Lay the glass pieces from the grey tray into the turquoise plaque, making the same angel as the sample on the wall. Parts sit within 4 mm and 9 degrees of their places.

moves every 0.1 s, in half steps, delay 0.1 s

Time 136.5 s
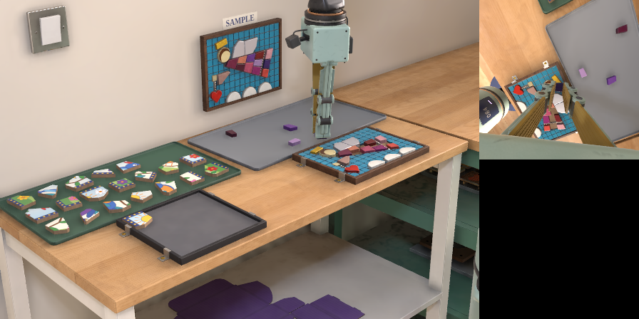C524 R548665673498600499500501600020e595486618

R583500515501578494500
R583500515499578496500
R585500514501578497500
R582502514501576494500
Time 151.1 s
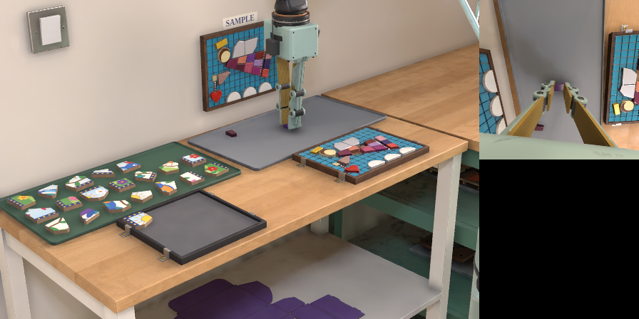C524 R529672712500600500551501414025e578504644

R541458462499456498500
R559466445499440498500
R568480436497430499500
R571492431496426498500
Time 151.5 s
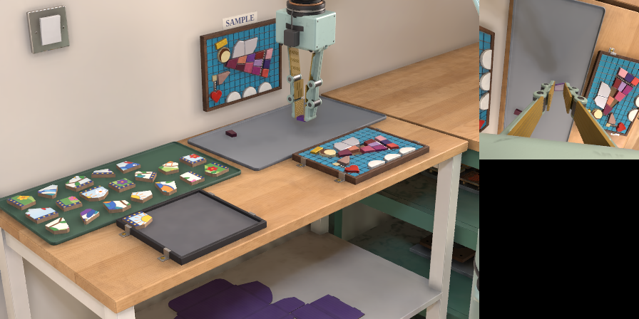C524 R540666701499600501582502442025e587494634

R574496432498424497500
R574500432498424497500
R575500429497424495500
R570504432497428495500
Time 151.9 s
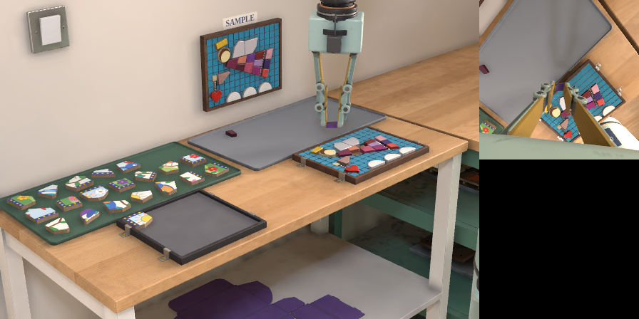C524 R556665686499600501600502496025e597487625

R562514442498436497500
R550520453498448497500
R533522470498466497500
R517516483498482497500
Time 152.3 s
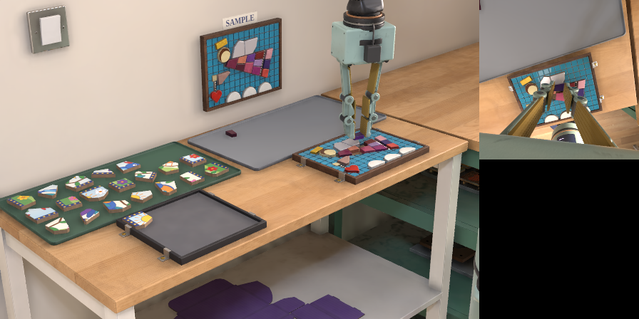C524 R566669676499600501594501534025e601485621

R505508494498492497500
hold
R500500500
hold
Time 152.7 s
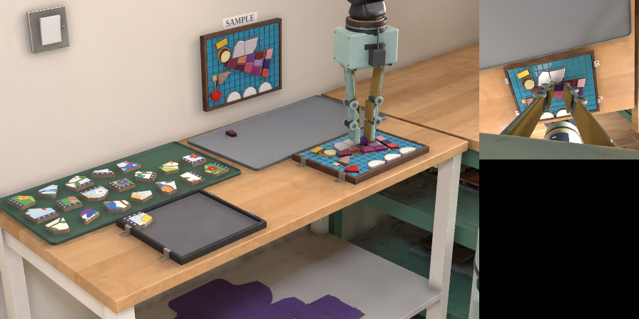C524 R567670675500600500593500538025e600485622

hold
R500502500500502500500
R498506501
R498510501
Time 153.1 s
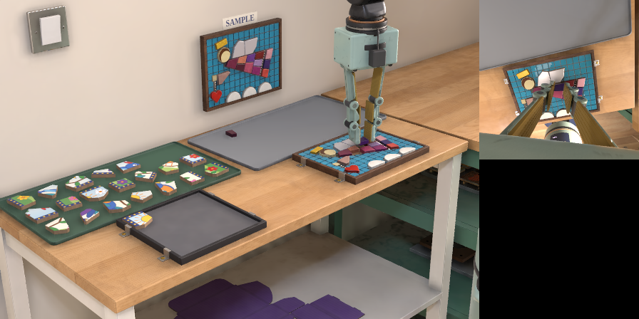C524 R567670675500600500593500537025e600485622

R500510500
R500508500
R500506500
hold
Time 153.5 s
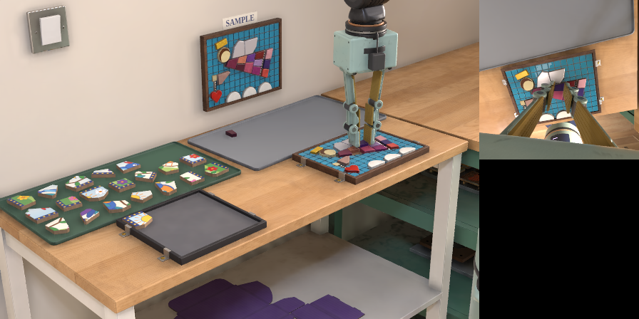C524 R567672675500600500593500537025e599486623

hold
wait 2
R500498500500500500510
R500498500500500500508
hold
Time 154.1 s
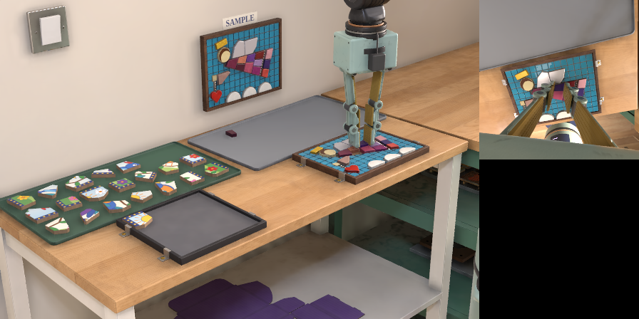C524 R567672675500600500593500537030e599486623

hold
hold
hold
R498488501
